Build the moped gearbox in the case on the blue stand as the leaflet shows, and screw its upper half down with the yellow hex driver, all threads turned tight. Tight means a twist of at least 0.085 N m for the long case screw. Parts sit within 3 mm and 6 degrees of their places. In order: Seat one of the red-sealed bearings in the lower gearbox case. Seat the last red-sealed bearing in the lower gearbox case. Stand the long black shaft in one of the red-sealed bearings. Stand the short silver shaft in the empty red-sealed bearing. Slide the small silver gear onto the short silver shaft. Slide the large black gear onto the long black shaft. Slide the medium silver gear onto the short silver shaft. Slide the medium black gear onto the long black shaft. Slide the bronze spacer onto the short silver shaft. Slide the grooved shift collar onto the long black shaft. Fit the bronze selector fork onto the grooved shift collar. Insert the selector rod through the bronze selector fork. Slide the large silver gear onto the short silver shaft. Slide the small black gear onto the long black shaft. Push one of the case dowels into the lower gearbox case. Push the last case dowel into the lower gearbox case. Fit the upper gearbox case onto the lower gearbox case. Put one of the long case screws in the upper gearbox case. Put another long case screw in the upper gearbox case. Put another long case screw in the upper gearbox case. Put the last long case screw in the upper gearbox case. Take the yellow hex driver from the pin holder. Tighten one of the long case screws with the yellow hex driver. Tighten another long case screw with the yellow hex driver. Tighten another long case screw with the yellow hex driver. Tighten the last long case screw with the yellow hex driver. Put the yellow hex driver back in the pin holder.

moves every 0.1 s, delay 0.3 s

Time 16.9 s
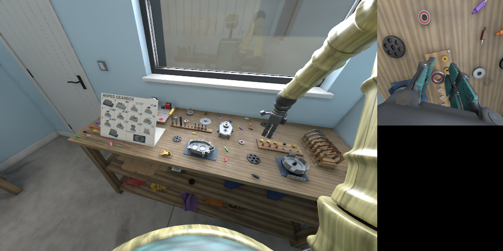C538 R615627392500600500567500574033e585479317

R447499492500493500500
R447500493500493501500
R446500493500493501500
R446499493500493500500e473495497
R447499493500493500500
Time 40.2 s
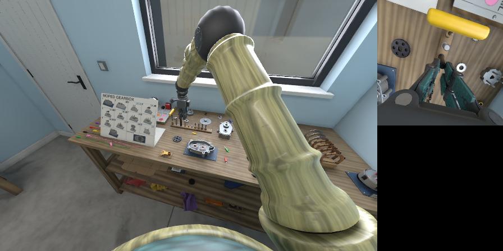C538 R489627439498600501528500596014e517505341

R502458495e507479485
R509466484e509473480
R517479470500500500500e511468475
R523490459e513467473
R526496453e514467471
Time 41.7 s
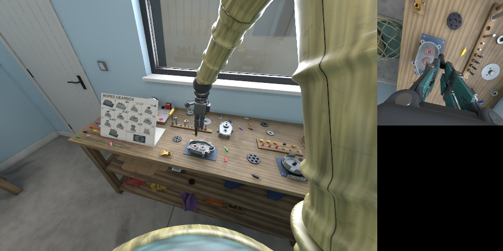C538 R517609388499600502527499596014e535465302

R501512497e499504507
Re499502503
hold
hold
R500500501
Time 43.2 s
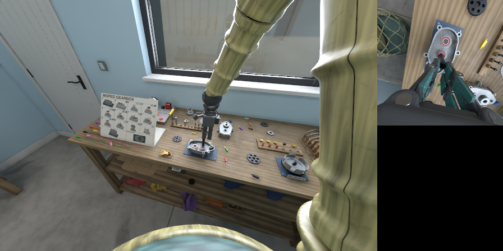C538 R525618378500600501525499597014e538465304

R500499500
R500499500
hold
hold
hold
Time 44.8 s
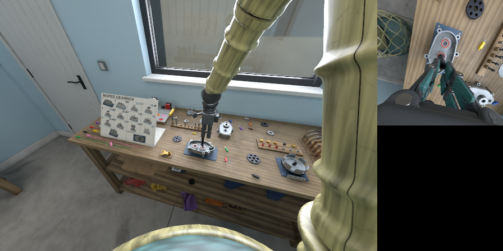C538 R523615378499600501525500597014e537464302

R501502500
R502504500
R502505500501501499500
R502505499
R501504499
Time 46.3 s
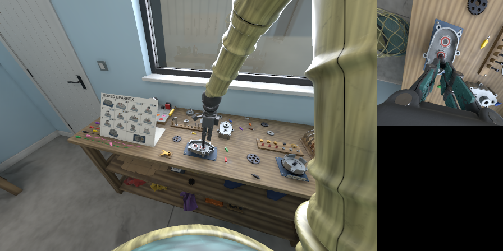C538 R524619378500600501526499597014e536466304

R500500500
R500501500
hold
R500502500
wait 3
R500501499
hold
R499502500
hold
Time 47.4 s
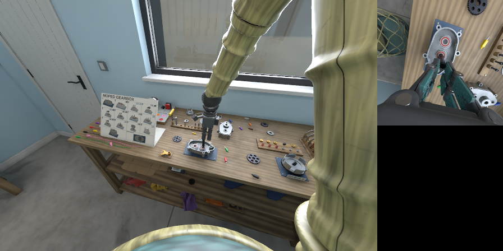C538 R524619378499600502526498597014e536466304

R499502501
R500501501
R501501501
R502502501
R502502500
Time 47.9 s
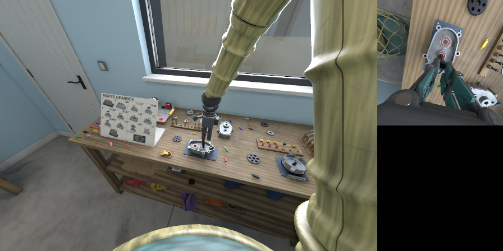C538 R524619379499600501526499597014e536466304

R502502499
R501501498
hold
R499502498
hold
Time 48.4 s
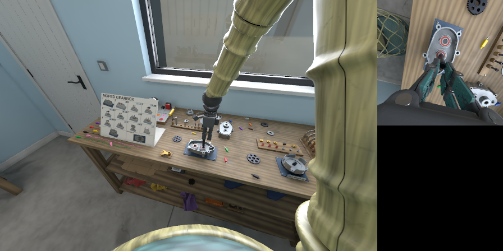C538 R524619378499600502526498597014e537466304

R498502498
R498502499
R498501499
R498501499
R498502501
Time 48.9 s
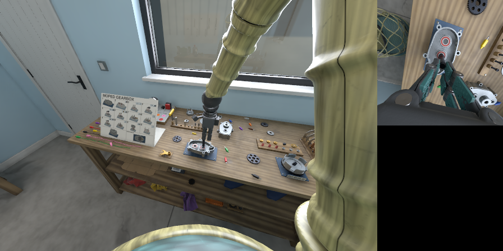C538 R524619378500600502526498597014e535466304

hold
R500501502
R500501500
hold
R500502499
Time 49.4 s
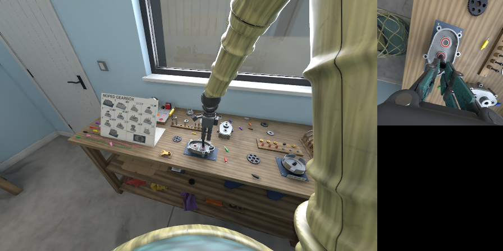C538 R523619378500600501526499597014e535466304

hold
R500503500
hold
R500502502
R501502502
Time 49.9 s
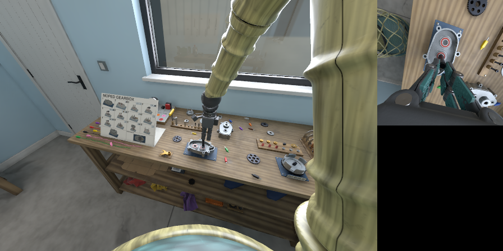C538 R523619378499600502526498597014e535466304

R502502502
R502502502
R502501501
R502502500
R502502499
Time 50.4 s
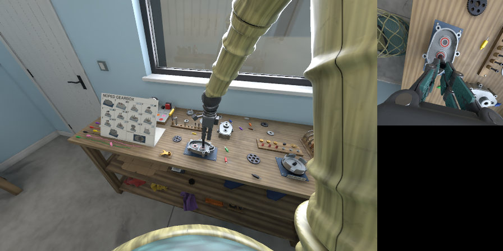C538 R524619379499600501526499597014e536466305

hold
R502501499
R501501499
R500502498
hold
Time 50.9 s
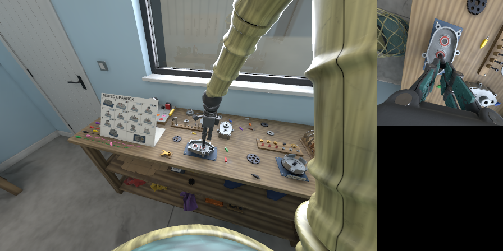C538 R525619379499600502526499597014e537466305

R499502498
R499501498
R500502498
R499502497
hold
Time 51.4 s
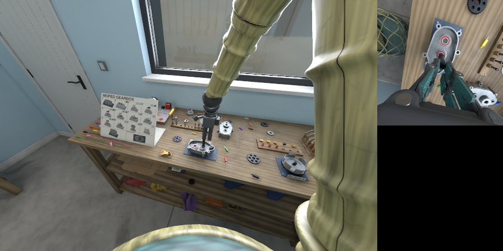C538 R525619378500600502526498597014e536466304

hold
R498501499
R498502499
R498502499
R498501499
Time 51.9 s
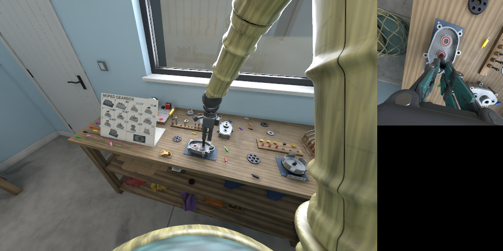C538 R524619378500600502526498597014e535466304

R498501500
R498502501
hold
R500501501
R500501502
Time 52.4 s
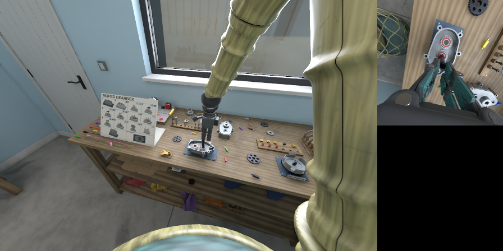C538 R523619378500600502526499597014e535466304

R499502502
R500502501
hold
hold
hold
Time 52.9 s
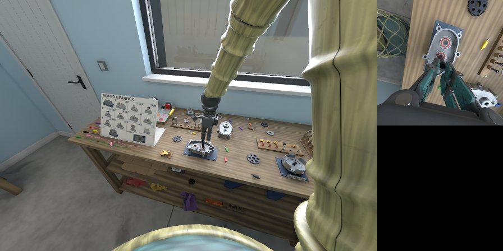C538 R523619378499600501526499597014e535466305

hold
hold
R500501499
hold
hold
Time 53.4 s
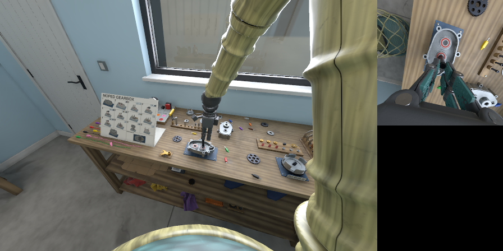C538 R523619378499600501526499597014e535466305

R500502500
R500502501
R500502502
R501501502
R501501502
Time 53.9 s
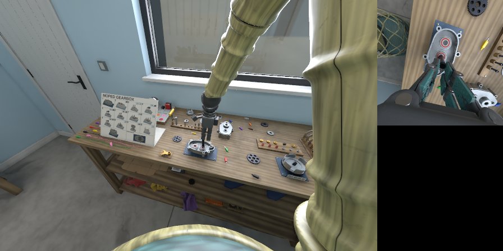C538 R523619378499600501526499597014e535466305

R502502502
hold
R502501502
hold
R502502501
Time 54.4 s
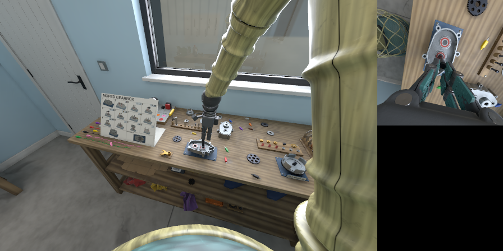C538 R524619379499600501526500597014e536467305

R501501500
R500501499
hold
R500501500
R500501500500499500500
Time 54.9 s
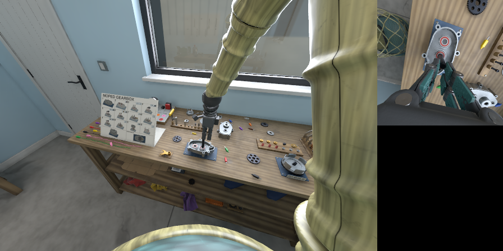C538 R524619379499600501526499597014e536467305

R500502500
hold
R499501500500500500500
R499501500
R500502500
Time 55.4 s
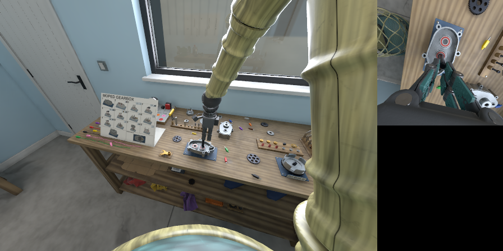C538 R524620379499600501525500597014e536467306

R500502500
hold
R500501500499500500500
R500502500
R500502500
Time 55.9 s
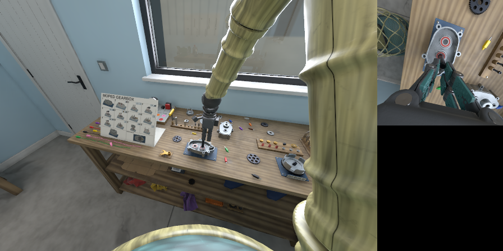C538 R524621379499600500525500597014e536467307

R500503500
hold
R499503499500500500500
hold
R500502500500500501500
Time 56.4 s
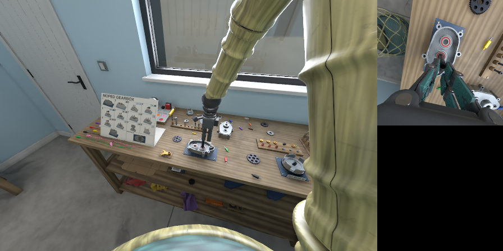C538 R524621379499600499525501597014e536468307

R500502500
R500500500
hold
hold
hold
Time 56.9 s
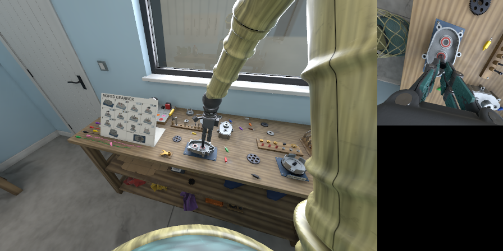C538 R524621379498600499525501597014e537468307

hold
R500500500500500500517
hold
hold
hold
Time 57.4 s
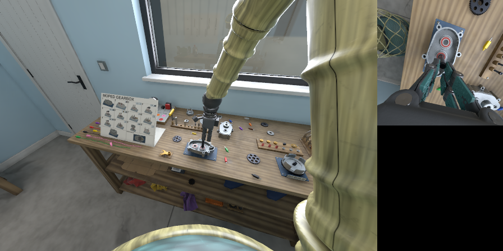C538 R524622379498600500525501597018e537468307

hold
R500494500
R500485500
R495480506
R488480515
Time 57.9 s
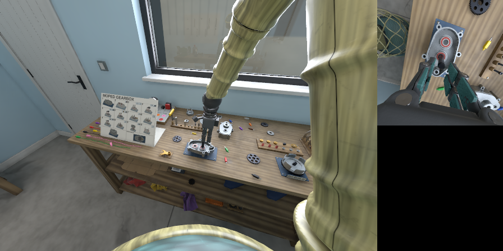C538 R524621379498600500525501597031e537467306

R480487527
R473495537500500499500
R470499542e481518522
R468499543e484519524
R470498541501501500500e483520523
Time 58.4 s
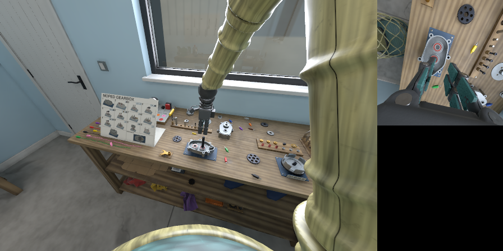C538 R516613390499600499525501597031e532468307

R470498542
R469499542
R469499542
R470499541
R470498541502500500500
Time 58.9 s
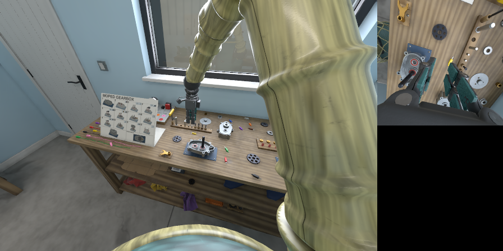C538 R500612413499600500526501597031e522481320

R470499542
R471501541e488532525
R477511532
R486523520
R494529509
